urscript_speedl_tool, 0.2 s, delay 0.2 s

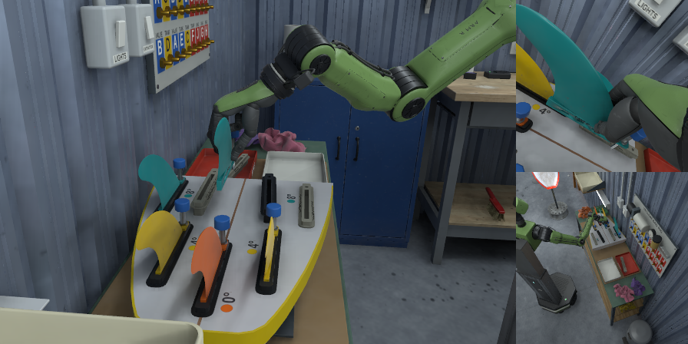R -47 264 764, -15 99 -1, -99 -15 9, 0, tips 14 39 123, 23 55 125, 6 54 125, -10 43 56. Base. Camera 485, 0 36 93, 100 -1 0

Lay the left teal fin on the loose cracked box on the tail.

speedl(in_tool([0.000, 0.000, 0.000, 0.00, 0.00, 0.00]), a=5)
rq_move(255)
set_thumb([0.000, 0.000, 0.000])
set_index([0.000, 0.000, 0.000])
set_middle([0.000, 0.000, 0.000])
set_ring([0.000, 0.000, 0.000])
set_base([-0.009, 0.000, -0.04])
